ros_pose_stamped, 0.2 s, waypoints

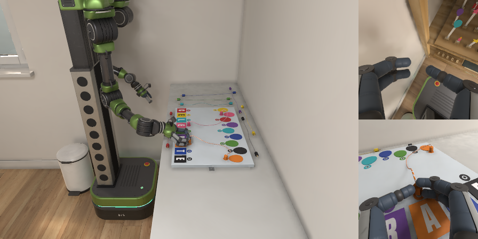R 504 -464 901, 89 -32 -34, -33 -94 3, 6, tips 0 -14 128, 12 5 131, -12 13 131. L 213 253 783, 46 43 -78, 40 -88 -25, 25, tips 0 22 129, 12 -20 130, -12 -21 130. Base. Camera 498 -1528 1629, -4 87 -50, 100 3 -3
right_pose: {position: {x: 0.5040, y: -0.4637, z: 0.9014}, orientation: {x: 0.809, y: -0.128, z: 0.564, w: 0.106}}
right_gripper: {position: 0.0056}
right_thumb: {thumb_x: 0.0000, thumb_y: -0.0139, thumb_z: 0.1284}
right_index: {index_x: 0.0115, index_y: 0.0048, index_z: 0.1306}
right_middle: {middle_x: -0.0115, middle_y: 0.0128, middle_z: 0.1306}
left_pose: {position: {x: 0.2129, y: 0.2535, z: 0.7831}, orientation: {x: -0.929, y: -0.163, z: -0.277, w: 0.181}}
left_gripper: {position: 0.0251}
left_thumb: {thumb_x: 0.0000, thumb_y: 0.0216, thumb_z: 0.1294}
left_index: {index_x: 0.0115, index_y: -0.0205, index_z: 0.1305}
left_middle: {middle_x: -0.0115, middle_y: -0.0207, middle_z: 0.1303}
base: {forward: 0.0000, left: 0.0000, turn_left: 0.000}

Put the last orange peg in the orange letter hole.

right_pose: {position: {x: 0.4981, y: -0.4613, z: 0.8938}, orientation: {x: 0.810, y: -0.129, z: 0.563, w: 0.105}}
right_gripper: {position: 0.0000}
right_thumb: {thumb_x: 0.0000, thumb_y: -0.0115, thumb_z: 0.1271}
right_index: {index_x: 0.0115, index_y: 0.0026, index_z: 0.1293}
right_middle: {middle_x: -0.0115, middle_y: 0.0108, middle_z: 0.1292}
left_pose: {position: {x: 0.2136, y: 0.2531, z: 0.7830}, orientation: {x: -0.930, y: -0.161, z: -0.279, w: 0.177}}
left_gripper: {position: 0.0257}
left_thumb: {thumb_x: 0.0000, thumb_y: 0.0215, thumb_z: 0.1296}
left_middle: {middle_x: -0.0115, middle_y: -0.0208, middle_z: 0.1303}
base: {forward: -0.0001, left: 0.0006, turn_left: 0.000}
